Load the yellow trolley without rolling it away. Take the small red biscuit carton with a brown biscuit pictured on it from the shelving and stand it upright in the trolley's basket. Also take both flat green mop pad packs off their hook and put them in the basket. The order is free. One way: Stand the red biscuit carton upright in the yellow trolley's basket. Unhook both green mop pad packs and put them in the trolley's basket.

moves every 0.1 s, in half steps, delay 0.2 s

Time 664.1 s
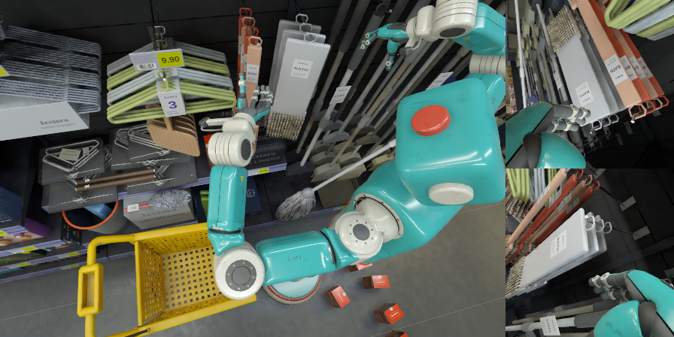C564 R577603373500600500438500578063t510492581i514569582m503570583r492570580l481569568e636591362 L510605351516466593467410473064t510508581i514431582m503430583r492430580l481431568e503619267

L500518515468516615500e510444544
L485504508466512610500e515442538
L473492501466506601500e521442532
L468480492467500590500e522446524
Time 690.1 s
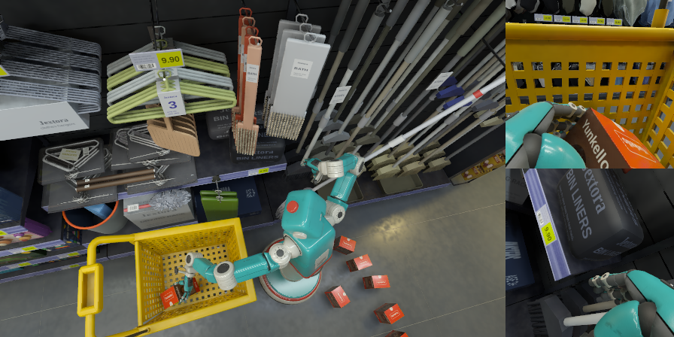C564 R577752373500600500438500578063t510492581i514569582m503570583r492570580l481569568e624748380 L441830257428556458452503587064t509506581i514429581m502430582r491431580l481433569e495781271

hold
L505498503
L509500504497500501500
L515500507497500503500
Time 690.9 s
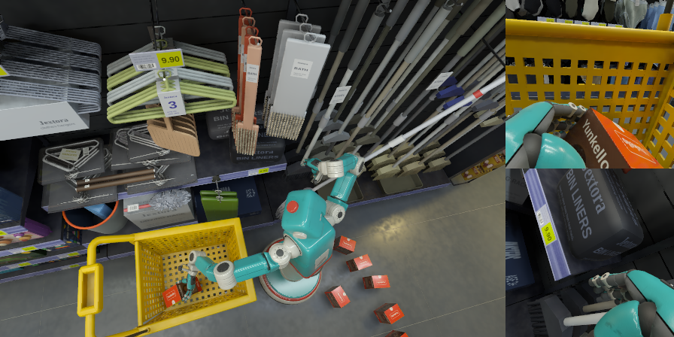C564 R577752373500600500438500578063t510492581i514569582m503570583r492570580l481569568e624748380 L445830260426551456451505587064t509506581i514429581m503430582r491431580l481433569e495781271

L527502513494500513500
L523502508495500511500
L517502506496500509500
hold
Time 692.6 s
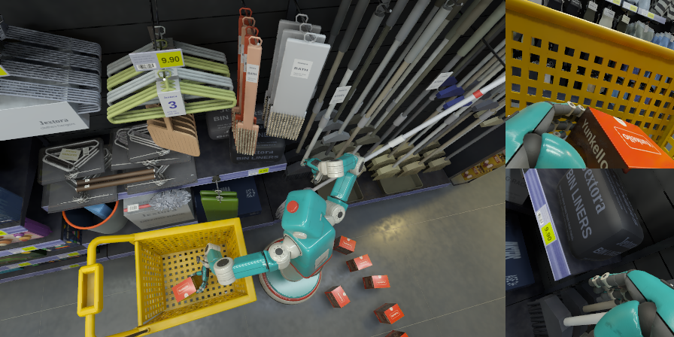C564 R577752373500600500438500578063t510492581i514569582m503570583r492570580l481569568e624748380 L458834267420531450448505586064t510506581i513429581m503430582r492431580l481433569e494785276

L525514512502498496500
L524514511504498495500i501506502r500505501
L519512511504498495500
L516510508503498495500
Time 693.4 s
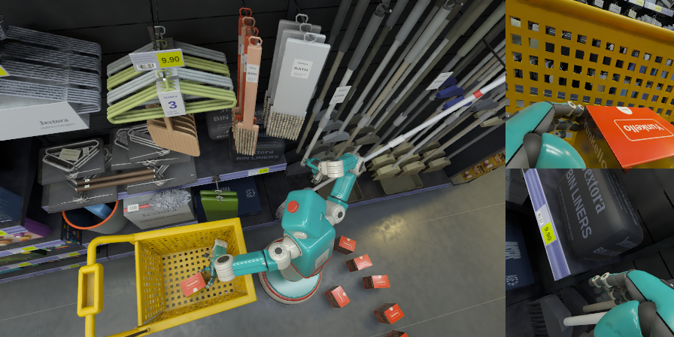C564 R577752373500600500438500578063t510492581i514569582m503570583r492570580l481569568e624748380 L466839272422537449447505585064t510505581i514429581m503430582r492432580l481433569e494788279

hold
hold
hold
Lt500493501m499502500r500502501
hold
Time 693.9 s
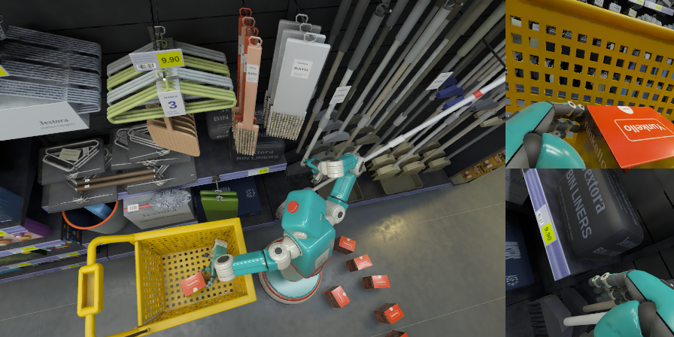C564 R577752373500600500438500578063t510492581i514569582m503570583r492570580l481569568e624748380 L466839272422537449447505585064t509505581i514428581m503429582r492433581l481433569e494788279

hold
Lt500497501i500504501m500501500r500501500
L500498500t499500500i500501500m501500500r500500499
Lt500502500i500498499m501498499r500498499l500498499
L501498498t500503499i500495497m500495497r500495498l500497498
Lt501508497i500489493m500489494r500489495l500492495
Lt501514492i500486490m500489493r500486492l500490492
Lt502511493i500491494m500494496
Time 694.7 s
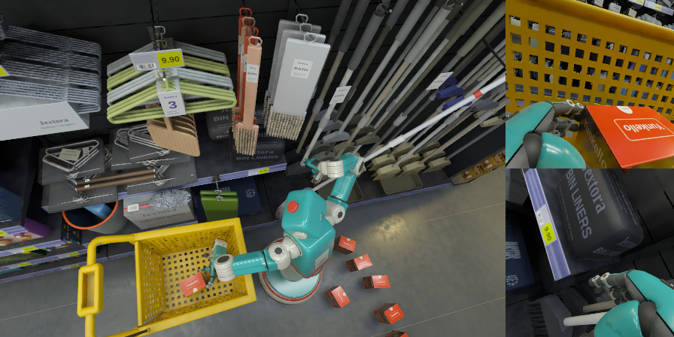C564 R577752373500600500438500578063t510492581i514569582m503570583r492570580l481569568e624748380 L466839272422537449447505585064t509510580i514424578m503424579r492428579l481431567e494788279

Lt503506496i500499500r500495497
Lt500501499i500504503l499496496
Ll499498498
Lt499500499l499498498
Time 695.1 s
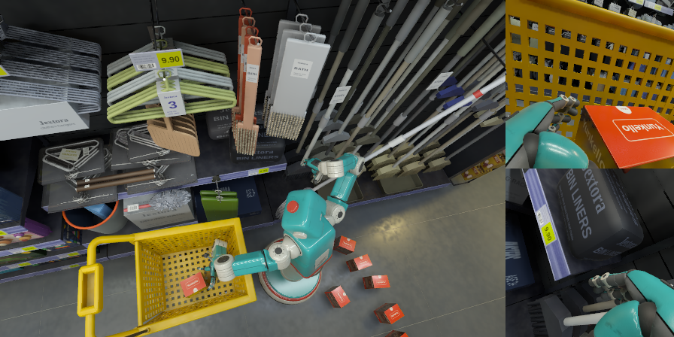C564 R577752373500600500438500578063t510492581i514569582m503570583r492570580l481569568e624748380 L466839272422537449447505585064t511520575i514416574m503418575r492418573l481423561e494788279

hold
L502494501502500496500l500498498
L502484501507498490500
L503474499510498483500
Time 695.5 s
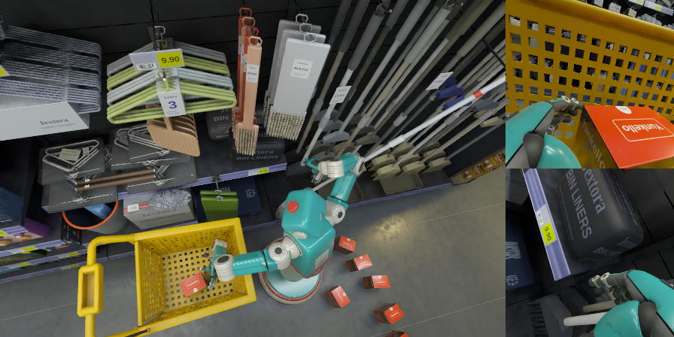C564 R577752373500600500438500578063t510492581i514569582m503570583r492570580l481569568e624748380 L466839272423538450447505585064t510520574i514418575m503418575r492418573l481422561e494787278

L501466498512500479500
L500460500515500476500
L497458501517502473500
L488458503514506474500t499495503i500505503m500505503r500505503l500504504
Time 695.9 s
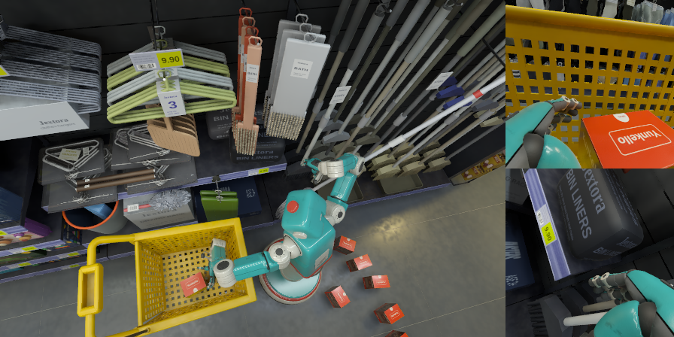C564 R577752373500600500438500578063t510492581i514569582m503570583r492570580l481569568e624748380 L466833272430554453447505585064t510520574i514418575m503418575r492418573l481421559e495781271

L478460510511512476500
L469466514509518480500i500505503m500505503r500505503l500504504
L461470517508522484500t500497501i500503502m500503502
L461474517507522485500t500498501
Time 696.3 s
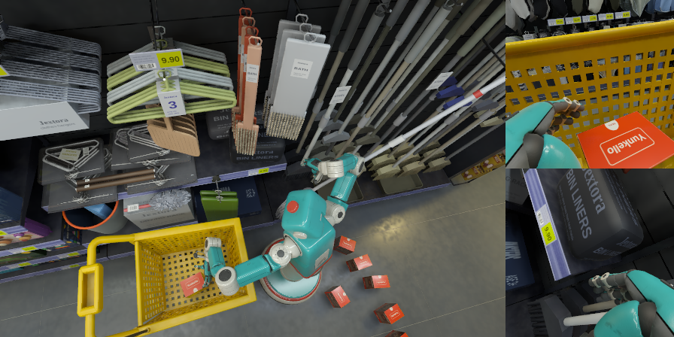C564 R577752373500600500438500578063t510492581i514569582m503570583r492570580l481569568e624748380 L461825274438570465456506590064t510516577i514423577m503423578r492423576l481425563e497778265

L469480514505520489500i500500501m499500500
L481486509503514493500t500495502i500503501m500502501
Lt501500500i500501500m499500500
Lt500501500l500499499
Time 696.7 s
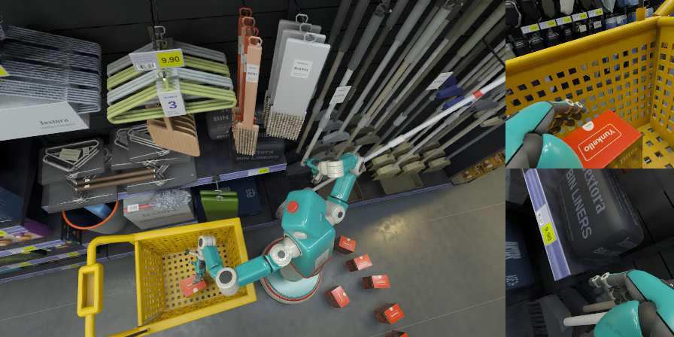C564 R577752373500600500438500578063t510492581i514569582m503570583r492570580l481569568e624748380 L454821278441577476469505595064t510513578i514424579m503424579r492424577l481426564e497777265

L502498501t500502499i500498499m500499500
hold
hold
R503498499 L503496499
R503490499e500494500 L503490499e498496504
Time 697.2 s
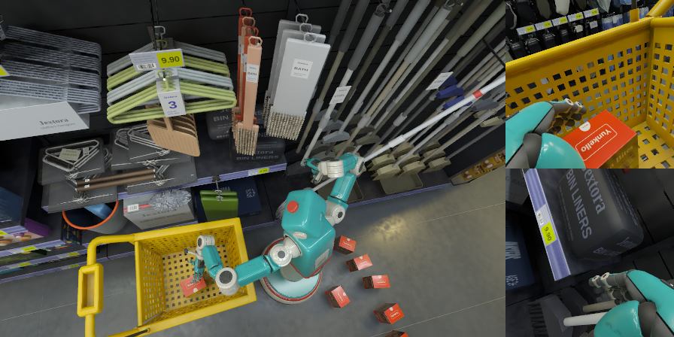C564 R577752373500600500438500578063t510492581i514569582m503570583r492570580l481569568e624748380 L454821278441577477470505595064t510514578i514424578m503424579r492424577l481426564e497777265

R503482497e501484498 L503482499e501488503
R503474497e501476498 L503472499e500478504
R503468497e500470500 L503466499e500470504
R503460499502500501500e500464500 L503458499501500503500e500464504
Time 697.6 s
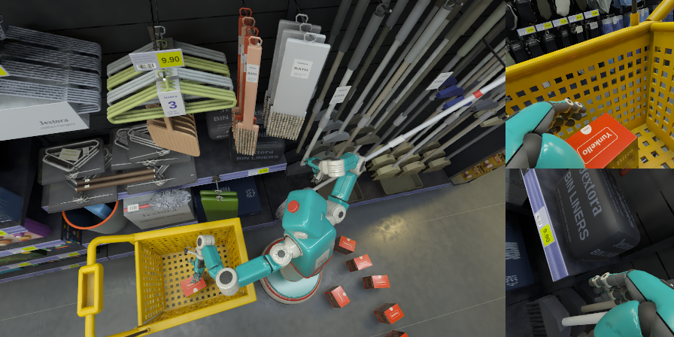C564 R577748373500600500438500578063t510492581i514569582m503570583r492570580l481569568e625745380 L454818278441577477470505595064t510514578i514424578m503424579r492424577l481426563e497774265

R503452499e499458497 L503452499e501460503
R503446499e495456497 L503446499e501460503
R503446499e495456497 L502446501e501460503
R503454499e499460497 L502452501e500460504
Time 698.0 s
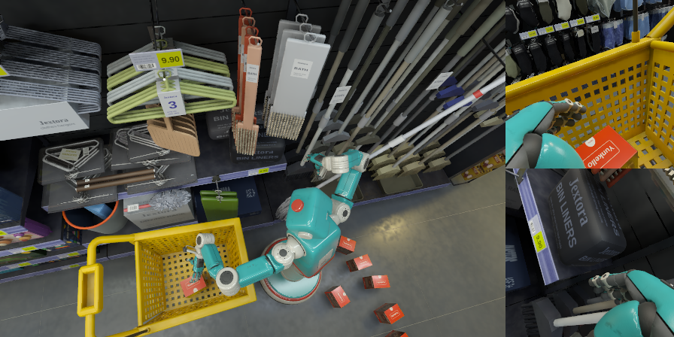C564 R577738373500600501438499578063t510492581i514569582m503570583r492570580l481569568e624735379 L454807278440577477470505595064t510514578i514424578m503424579r492424577l481425563e498765265

R503460499e498464499 L503456499e500464504
R503462499e498466499 L501460498e500466504
R503464499e498466499 L501462498e500466504
R503460499e498464499 L503458499e500466504
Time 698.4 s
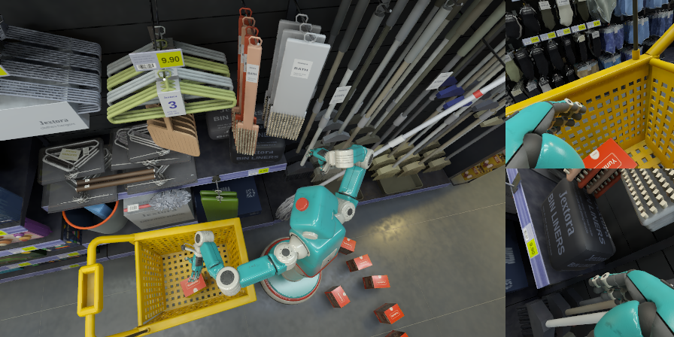C564 R577729372500600501438499578063t510492581i514569582m503570583r492570580l481569568e625727378 L454798278440577477469505595064t510514578i514424578m503424579r492424577l481425563e499757265

R503460499e498464499 L503458499e500464504
R503462499e498466499 L503462499e499464506
R503462499e498466499 L502462501e499466506
R503462499e498466499 L503460499e502466505
